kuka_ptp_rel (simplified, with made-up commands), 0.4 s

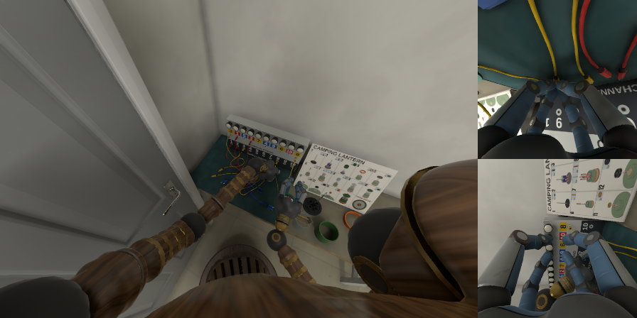R joints -15 -44 -4 122 -101 -55 -30, 412 -355 215, 81 -59 0, 42 57 -70, 36, tips 0 -28 179, 27 0 179, 0 27 179, -28 0 178. L joints -22 25 -33 69 25 -55 -64, 597 -340 27, 22 -55 -81, 44 79 -42, 5, tips 0 12 180, 15 -3 181, 0 -12 180, -13 1 181. Torso joints 511. Base. Head -10 54. Camera 104 -15 946, 57 -10 -81, -18 -98 0

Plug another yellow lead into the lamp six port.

R: PTP_REL {A1 0.01, A2 0.04, A3 0.05, A4 -0.01, A5 0.07, A6 0.06, A7 -0.04}
L: PTP_REL {A1 -0.04, A2 0.08, A3 0.00, A4 -0.14, A5 0.05, A6 0.04, A7 0.00}
L: GRIP(0.3)
L: SET_thumb({thumb_x 0.0, thumb_y -7.9, thumb_z -0.2})
L: SET_index({index_x -9.6, index_y 0.7, index_z -1.4})
L: SET_middle({middle_x 0.4, middle_y 9.8, middle_z -1.7})
L: SET_ring({ring_x 10.1, ring_y -0.2, ring_z -1.8})
